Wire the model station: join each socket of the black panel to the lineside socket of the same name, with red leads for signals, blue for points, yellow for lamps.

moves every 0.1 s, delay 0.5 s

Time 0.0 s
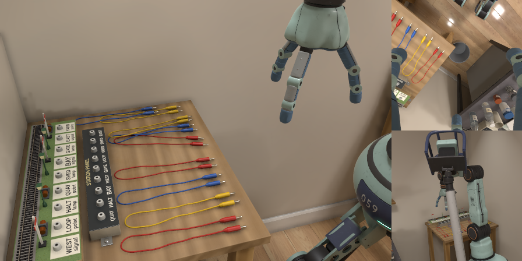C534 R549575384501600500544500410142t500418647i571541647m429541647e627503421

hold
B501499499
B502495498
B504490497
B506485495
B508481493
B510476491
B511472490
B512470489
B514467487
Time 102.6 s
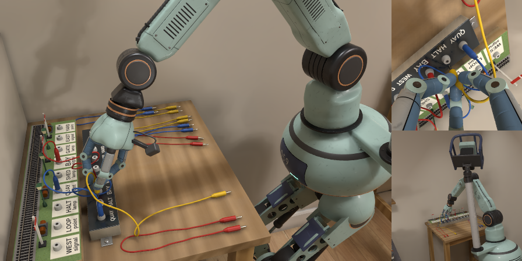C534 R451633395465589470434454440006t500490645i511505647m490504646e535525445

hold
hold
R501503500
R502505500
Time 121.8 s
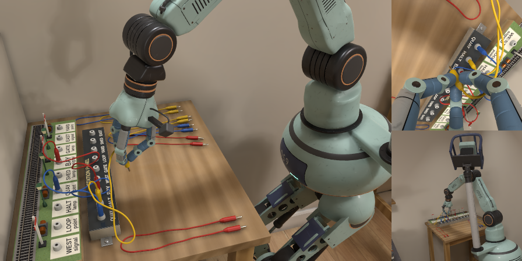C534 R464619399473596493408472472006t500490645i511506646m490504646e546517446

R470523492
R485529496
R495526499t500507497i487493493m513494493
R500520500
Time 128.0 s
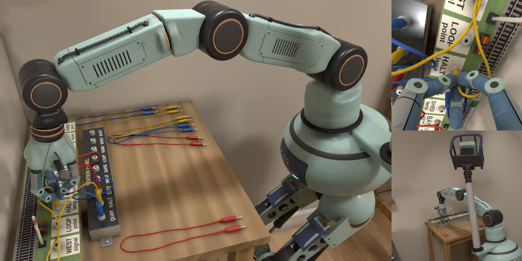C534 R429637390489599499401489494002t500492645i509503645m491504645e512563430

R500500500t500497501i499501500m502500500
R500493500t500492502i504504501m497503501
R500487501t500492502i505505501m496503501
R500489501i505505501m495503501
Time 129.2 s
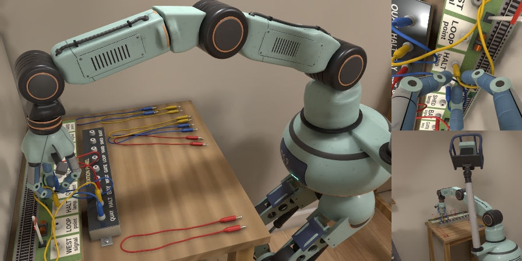C534 R429633390490599500401490494016t500484647i514508647m486508646e512562431

hold
hold
hold
hold
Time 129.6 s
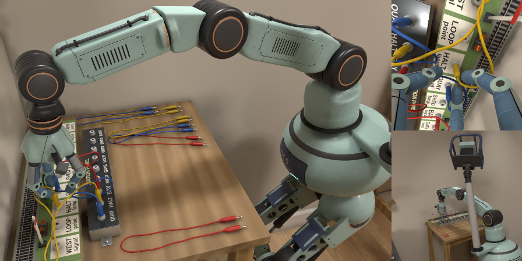C534 R429633390490599500401490493028t500468647i515508646m485509646e512562431

hold
R501486499
R506474498
R523477497500499500500
R541486496500498499500
R550493495500498498500
R552498495500497497500
R551501495500496497500
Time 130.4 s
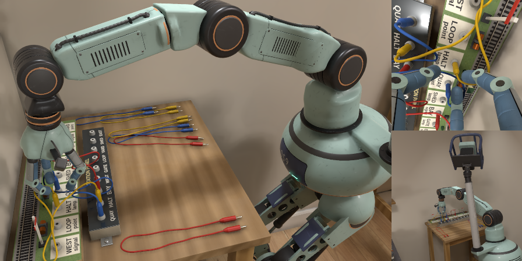C534 R429629390490599500401490494029t500466647i515508646m485509646e512562431

R549502495500496497500
R549504495501497496500
R549506494501497496500
R549509494500496497500
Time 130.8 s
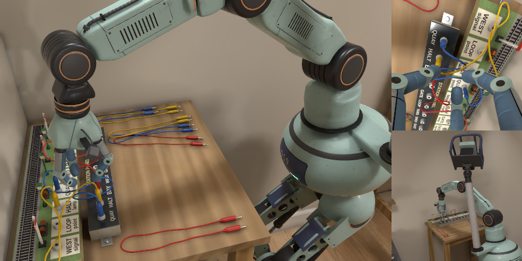C534 R447624388491600499401491491029t500466647i515508646m485509646e523543433

R550511495500496497500
R548513495500496497500
R547515495501497497500
R547515495501497497500
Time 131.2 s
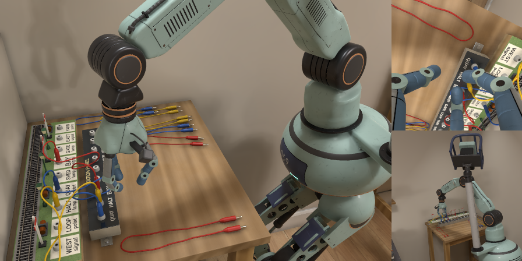C534 R470625386495600499401495485029t500466647i515508646m485509646e535529435

R546515494500496497500
R545515495500496497500
R542514495501497497500
R535511496501498497500
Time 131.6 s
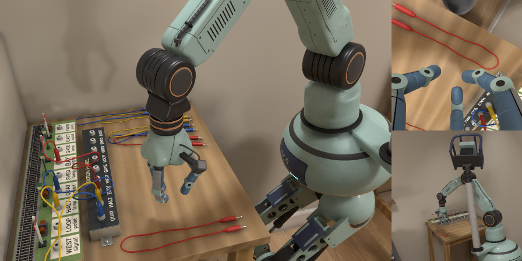C534 R489630385498600499402498480029t500466647i515508646m485509646e544522436

R526508497500498498500
R514505499
R504501500
hold
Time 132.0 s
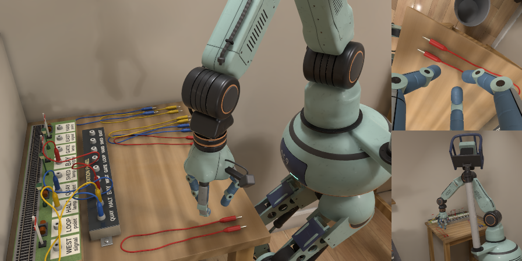C534 R512637382502600501403502474029t500466647i515508646m485509646e550519436

hold
R500509500500501499500
R500518501500502499500
R500521501500502500500
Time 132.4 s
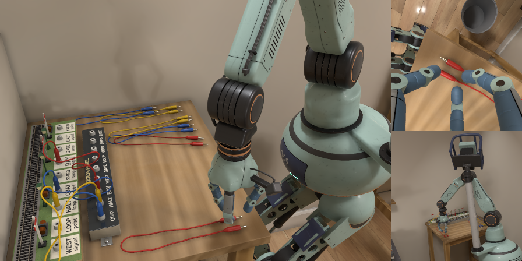C534 R522640382503600501404504472029t500466647i515508646m485509646e553518435

R500518501
R500514501
R500511501
R500508501
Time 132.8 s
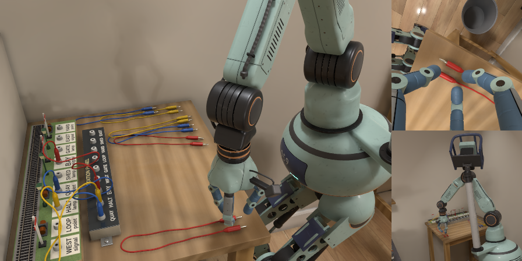C534 R522643382504600501404505473029t500466647i515508646m485509646e552519434

R500506500
R500504500
R500503500
hold
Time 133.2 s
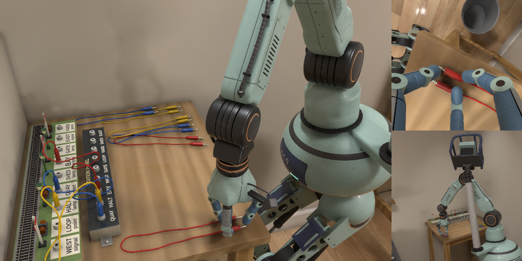C534 R522649382504600501404504474029t500466647i515508646m485509646e549522430

Rt500501500
hold
Rt500502499
hold
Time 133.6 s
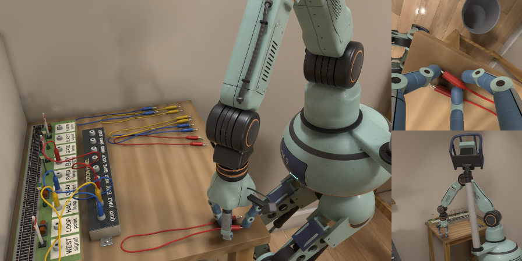C534 R522652382504600501404504474030t500466647i515508646m485509646e548523429

Rt500502500i499500500m501499500
Rt500500501
Ri498500500
Rt500499501m501499500
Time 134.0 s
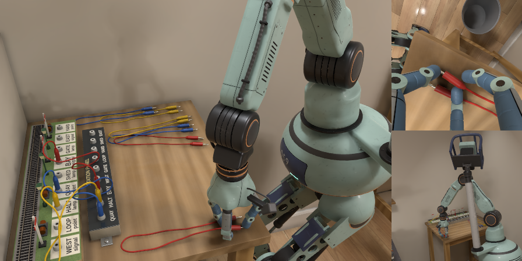C534 R522652382504600501404505474030t500466647i515508646m485509646e548523429

Rt500497501m501499500
Ri499499500m501499500
Rt500497500i499499500m501499500
Rm501499500
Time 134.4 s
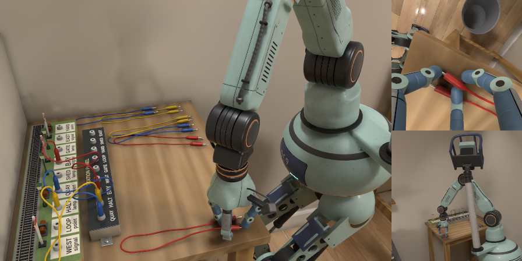C534 R522652382504600501404504474028t500468646i515508646m486508646e548523429

Ri499499500
Rt500500499i499499500m501500500
Rm502500500
Rt500502500
hold
R499500500501500497500m501500500
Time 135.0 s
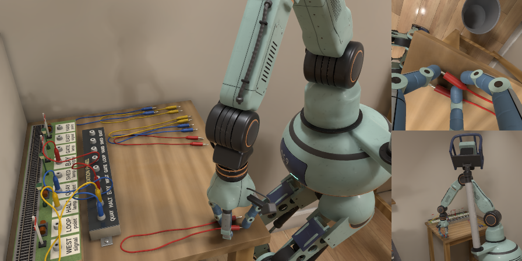C534 R522652382504600501404504474027t500466647i513508647m487507646e548523429

R498500500503500489500
R498499499504500483500
R498499499505500481500t500499500
R498500499505500481500i499500500
